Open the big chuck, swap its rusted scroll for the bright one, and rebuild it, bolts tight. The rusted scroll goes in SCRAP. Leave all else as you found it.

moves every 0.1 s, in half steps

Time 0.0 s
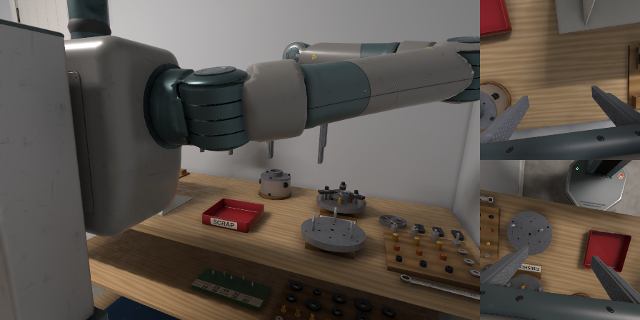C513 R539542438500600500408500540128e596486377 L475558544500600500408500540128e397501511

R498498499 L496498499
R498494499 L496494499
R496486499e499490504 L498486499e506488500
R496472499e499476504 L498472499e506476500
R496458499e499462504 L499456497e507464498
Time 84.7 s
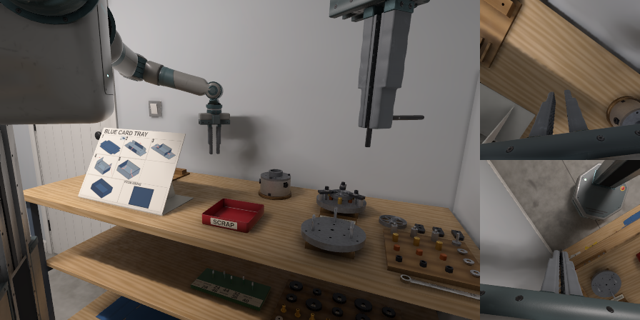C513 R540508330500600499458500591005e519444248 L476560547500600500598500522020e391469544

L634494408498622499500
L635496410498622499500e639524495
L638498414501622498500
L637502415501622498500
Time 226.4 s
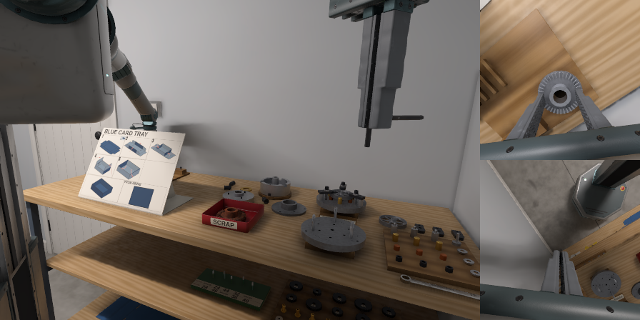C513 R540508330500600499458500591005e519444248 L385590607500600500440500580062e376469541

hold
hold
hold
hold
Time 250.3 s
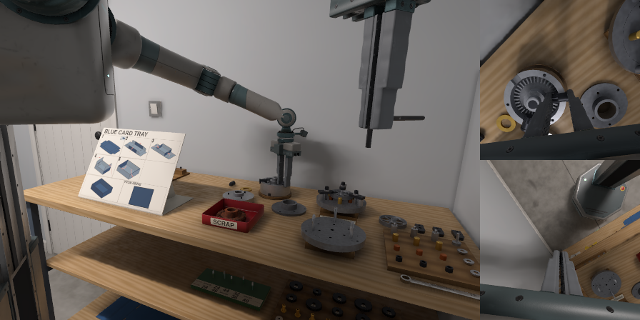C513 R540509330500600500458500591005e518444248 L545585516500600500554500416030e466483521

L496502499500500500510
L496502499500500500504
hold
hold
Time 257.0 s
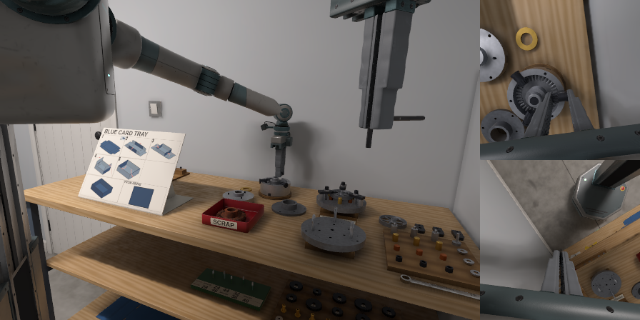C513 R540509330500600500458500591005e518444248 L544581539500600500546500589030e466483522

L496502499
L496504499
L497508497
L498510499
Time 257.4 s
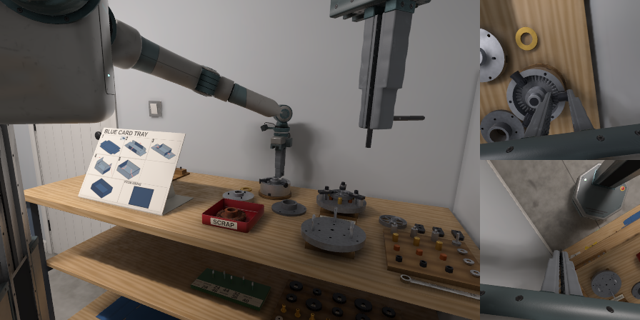C513 R540509330500600500458500591005e518444248 L544582538500600500546500589030e466484521

L498512499
L498512499
L498510499
L496508499
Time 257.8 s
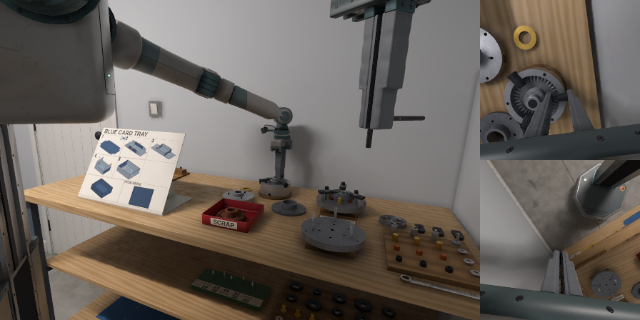C513 R540509330500600500458500591005e518444248 L545584538500600500546500589030e466485520

hold
L496502499
hold
hold
L496500499500500500510
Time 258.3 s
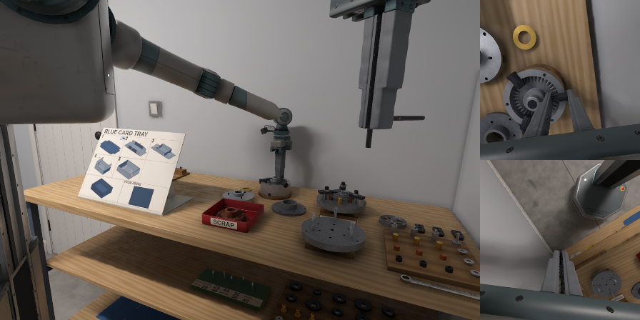C513 R540509330500600500458500591005e518444248 L544585538500600500546500589030e466486520

L496500499500500500504
L496498499
L496480499
L496460500e502476507
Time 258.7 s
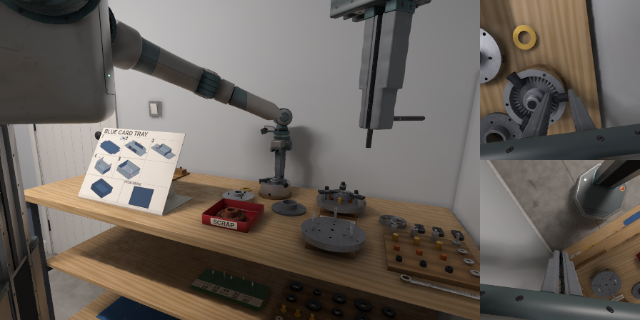C513 R540509330500600499458500591005e518444248 L544585538500600500546500589034e466486521

L485446501500504500500e486464520
L465444502500510500500e467460535
L431456501500514500500e435464552
L398472504500518500529e407468563
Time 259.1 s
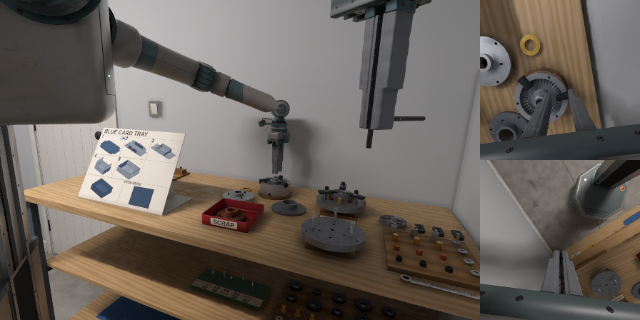C513 R540509330500600500458500591005e518444248 L540576538500600501550499587034e460479527

L371494506498522499500
L360516507497524501500
L370540504497522501500
L392558502499520502500
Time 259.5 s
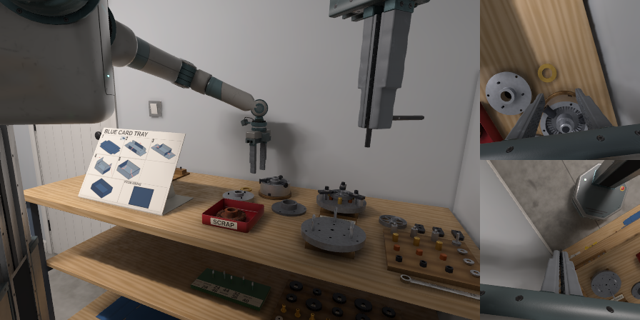C513 R539508330500600500458500591005e518444248 L518578540500600500560500580063e439476537

L427568500500518500500
L455566500500514500500
L478558500e507522494
L489546500500504500500e512520492
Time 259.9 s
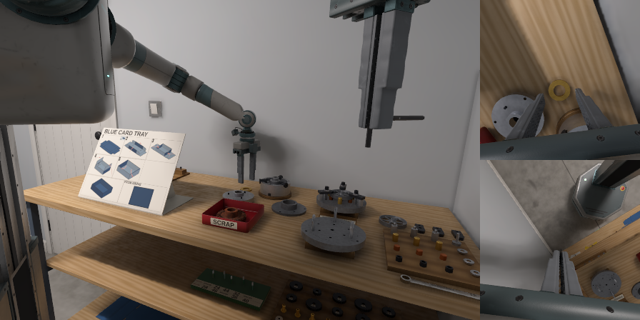C513 R540508330500600499458500591005e518444248 L508589540500600500567500574063e433480539

L496528499
hold
hold
hold
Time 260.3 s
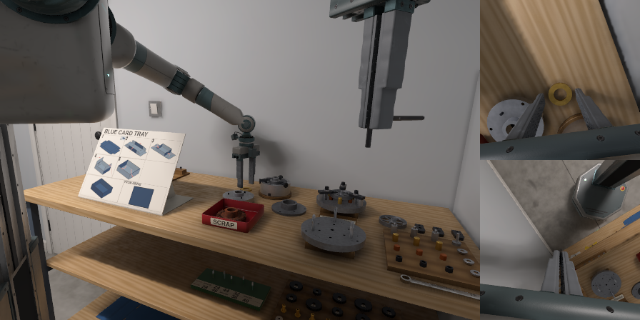C513 R540509330500600500458500591005e518444248 L508593540500600500568500574063e434482538

hold
hold
hold
L501498498
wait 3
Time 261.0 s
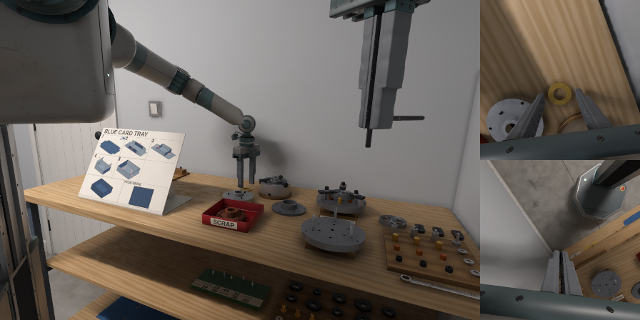C513 R540508330500600499458500591005e518444248 L508593540500600500568500574063e434482538

L498506499
L499512497
L499516497
L499516497
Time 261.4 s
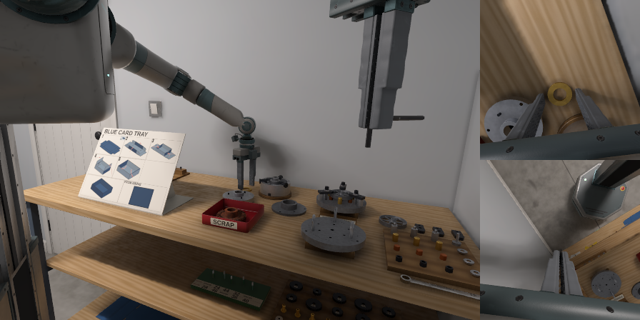C513 R540508330500600499458500591005e518444248 L509595540500600500568500574063e435483537

L498516499
L497516501
hold
hold
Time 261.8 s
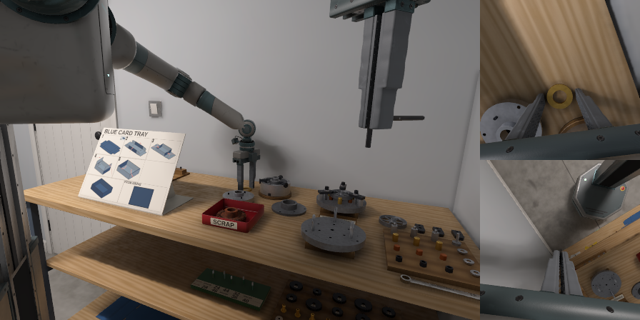C513 R540508330500600499458500591005e518444248 L509598540500600500568500574063e436485537

hold
L498498499500500500460
L498498499500500500460
L498498499500500500460
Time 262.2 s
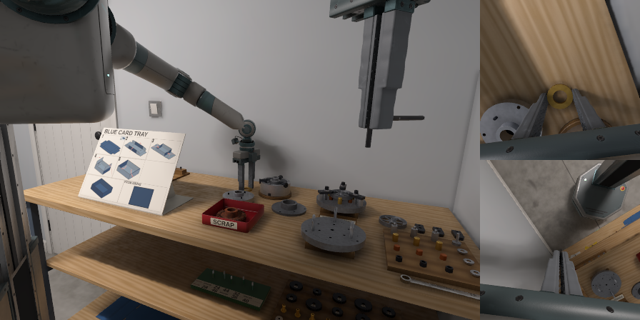C513 R540508330500600499458500591005e518444248 L509598540500600500568500574051e436485537

L498498499500500500490
L498498499500500500490
L498498499500500500490
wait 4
L498490499
L498482499
L499468497500502500500
L499454497500504500500
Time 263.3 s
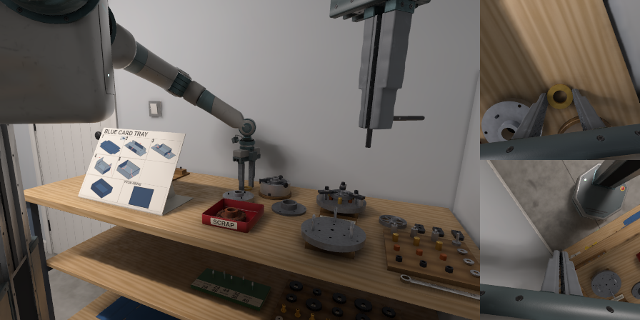C513 R540509330500600499458500591005e518444248 L509596540500600500568500573051e435484537

L503434497500508500500
L508416495500510500500e496460509
L527392487500514500500e508448507
L545376479500516500500e527444502
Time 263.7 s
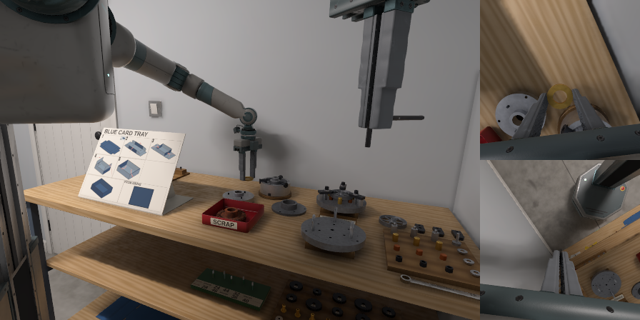C513 R540508330500600499458500591005e518444248 L510583539500600500572500570051e434477539

L573378466499518502500
L598396456499520502500
L614440449499520502500
L614484447500518500500
